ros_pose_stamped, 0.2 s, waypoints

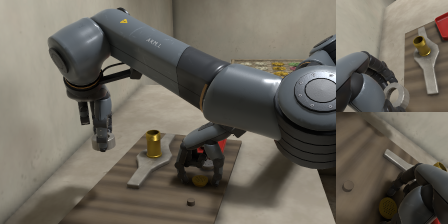R 507 215 826, -1 0 -100, 99 15 -1, 30, tips 17 14 123, 26 78 125, 6 44 74, -13 40 67. L 654 343 944, 0 0 -100, -64 77 0, 38, tips 17 -18 124, 26 -73 125, 6 -73 125, -14 -43 56. Base. Camera 193 833 1230, 50 -80 -34, -85 -52 -4
right_pose: {position: {x: 0.5070, y: 0.2146, z: 0.8262}, orientation: {x: -0.654, y: -0.757, z: 0.001, w: 0.003}}
right_gripper: {position: 0.0301}
right_thumb: {thumb_x: 0.0167, thumb_y: 0.0142, thumb_z: 0.1231}
right_index: {index_x: 0.0264, index_y: 0.0779, index_z: 0.1247}
right_middle: {middle_x: 0.0056, middle_y: 0.0437, middle_z: 0.0745}
right_ring: {ring_x: -0.0131, ring_y: 0.0401, ring_z: 0.0665}
left_pose: {position: {x: 0.6541, y: 0.3435, z: 0.9437}, orientation: {x: 0.341, y: -0.940, z: -0.001, w: 0.000}}
left_gripper: {position: 0.0381}
left_thumb: {thumb_x: 0.0172, thumb_y: -0.0183, thumb_z: 0.1237}
left_index: {index_x: 0.0259, index_y: -0.0732, index_z: 0.1248}
left_middle: {middle_x: 0.0056, middle_y: -0.0726, middle_z: 0.1249}
left_ring: {ring_x: -0.0136, ring_y: -0.0429, ring_z: 0.0564}
base: {forward: 0.0000, left: 0.0000, turn_left: 0.000}

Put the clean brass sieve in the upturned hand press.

right_pose: {position: {x: 0.5061, y: 0.2146, z: 0.8220}, orientation: {x: -0.653, y: -0.757, z: 0.001, w: 0.003}}
right_gripper: {position: 0.0307}
right_thumb: {thumb_x: 0.0168, thumb_y: 0.0142, thumb_z: 0.1231}
right_index: {index_x: 0.0267, index_y: 0.0778, index_z: 0.1248}
right_middle: {middle_x: 0.0056, middle_y: 0.0437, middle_z: 0.0746}
right_ring: {ring_x: -0.0131, ring_y: 0.0401, ring_z: 0.0666}
left_pose: {position: {x: 0.6539, y: 0.3433, z: 0.9439}, orientation: {x: 0.341, y: -0.940, z: -0.001, w: 0.000}}
left_gripper: {position: 0.0231}
left_thumb: {thumb_x: 0.0190, thumb_y: -0.0343, thumb_z: 0.1207}
left_index: {index_x: 0.0259, index_y: -0.0641, index_z: 0.1230}
left_middle: {middle_x: 0.0056, middle_y: -0.0655, middle_z: 0.1229}
left_ring: {ring_x: -0.0135, ring_y: -0.0430, ring_z: 0.0564}
